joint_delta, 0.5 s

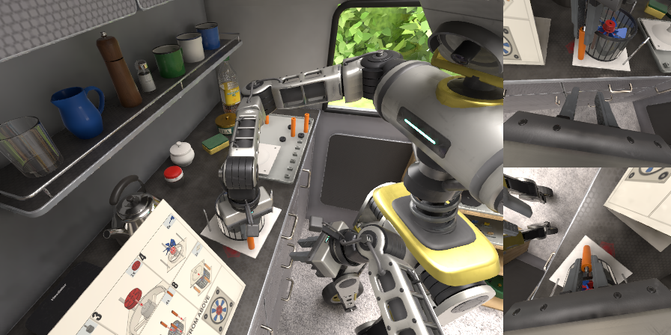R joints 76 26 -87 101 76 -91 -30, 415 -75 944, 0 -4 -100, 97 24 -1, 16. L joints 53 38 -97 138 10 -67 61, 306 -3 930, 48 -51 -71, -73 -68 0, 30. Torso joints 477. Base. Camera 441 306 1491, -10 -74 -66, -98 20 -8

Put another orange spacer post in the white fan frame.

R492499495496491508498512 B500500500
